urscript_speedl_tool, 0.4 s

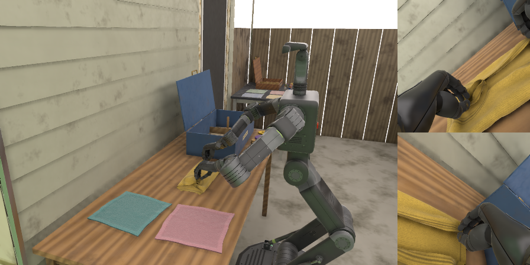R 53 759 1761, -20 97 13, -82 -24 52, 1, tips 16 40 123, 21 57 125, 4 56 125, -12 55 121, -28 57 109. L 16 748 1503, -39 90 20, 79 44 -42, 1, tips 15 -41 123, 21 -56 125, 4 -58 125, -12 -56 122, -28 -57 110. Base. Camera 1572, 0 31 95, 100 -1 0

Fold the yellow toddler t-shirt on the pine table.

speedl(in_tool([0.000, -0.002, -0.006, 0.03, 0.01, 0.00]), a=5) # right
rq_move(212) # right
set_thumb([-0.001, -0.013, 0.000]) # right
set_index([0.000, 0.011, 0.000]) # right
set_middle([0.001, 0.012, -0.001]) # right
set_ring([0.000, 0.014, 0.000]) # right
set_little([0.000, 0.014, 0.000]) # right
speedl(in_tool([0.000, -0.002, -0.008, -0.08, 0.00, 0.00]), a=5) # left
rq_move(210) # left
set_thumb([0.000, 0.014, 0.000]) # left
set_index([0.000, -0.013, 0.000]) # left
set_middle([0.000, -0.010, 0.000]) # left
set_ring([0.000, -0.013, 0.000]) # left
set_little([0.001, -0.013, 0.000]) # left
set_base([0.000, 0.000, 0.000])
